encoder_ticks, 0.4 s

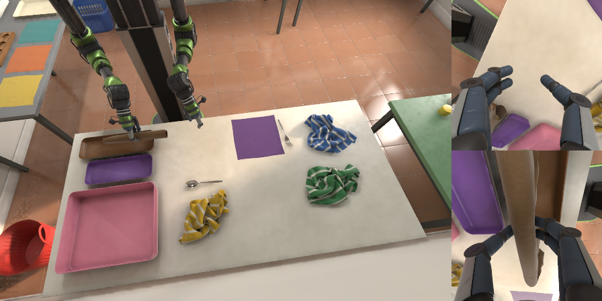R joints -28 -14 109 -24 -55 -145, 429 -85 108, 9 0 -100, -100 0 -9, 28, tips 0 -28 145, 12 18 148, -12 18 147. L joints -7 -17 117 -25 -69 -140, 413 226 141, 0 0 -100, 86 52 0, 45, tips 0 32 146, 12 -31 147, -12 -31 147. Torso joints 765. Base. Camera 1044 314 1057, -44 4 -90, 13 99 -1
1731,1888,3284,1778,1422,393,28,0,-28,145,12,18,148,-12,18,147,1972,1860,3385,1764,1262,455,45,0,32,146,12,-31,147,-12,-31,147,765,0,0,2048

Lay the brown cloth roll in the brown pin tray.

1741,1883,3288,1787,1429,383,14,0,-4,137,12,-1,140,-12,0,140,1959,1861,3386,1755,1254,466,46,0,31,146,12,-31,147,-12,-31,147,765,0,-25,2047
